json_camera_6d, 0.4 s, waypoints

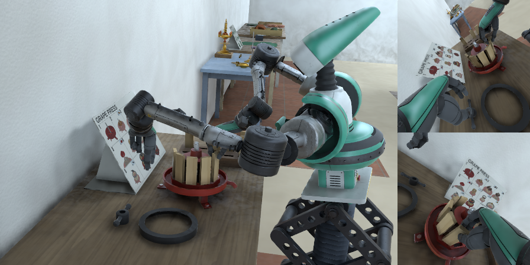R 64 76 1483, -16 92 36, -90 -28 33, 7, tips 16 41 124, 21 64 127, 3 63 126, -10 40 66, -21 39 60. L -144 85 1254, -4 95 32, 3 32 -95, 28, tips 15 -26 124, 23 -68 125, 6 -69 125, -10 -40 67, -22 -39 60. Base. Camera 697, 4 -95 -32
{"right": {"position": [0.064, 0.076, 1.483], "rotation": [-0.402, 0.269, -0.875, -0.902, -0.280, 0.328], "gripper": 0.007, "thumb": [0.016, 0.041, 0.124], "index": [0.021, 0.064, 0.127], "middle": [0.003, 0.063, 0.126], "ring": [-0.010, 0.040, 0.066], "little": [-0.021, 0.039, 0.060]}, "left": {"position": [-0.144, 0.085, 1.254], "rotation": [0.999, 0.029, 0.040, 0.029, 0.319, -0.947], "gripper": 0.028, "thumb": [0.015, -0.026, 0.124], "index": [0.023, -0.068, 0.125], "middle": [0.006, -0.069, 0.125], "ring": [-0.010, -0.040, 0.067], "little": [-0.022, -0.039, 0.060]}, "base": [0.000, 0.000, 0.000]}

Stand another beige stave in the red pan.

{"right": {"position": [0.063, 0.082, 1.486], "rotation": [-0.402, 0.269, -0.875, -0.902, -0.280, 0.328], "gripper": 0.000, "thumb": [0.015, 0.043, 0.123], "index": [0.021, 0.063, 0.126], "middle": [0.003, 0.060, 0.125], "ring": [-0.010, 0.041, 0.066], "little": [-0.021, 0.039, 0.059]}, "left": {"position": [-0.144, 0.085, 1.253], "rotation": [0.999, 0.029, 0.040, 0.029, 0.319, -0.947], "gripper": 0.029, "thumb": [0.015, -0.025, 0.124], "index": [0.023, -0.069, 0.125], "middle": [0.006, -0.069, 0.125], "ring": [-0.010, -0.041, 0.066], "little": [-0.021, -0.039, 0.060]}, "base": [0.000, 0.000, 0.000]}
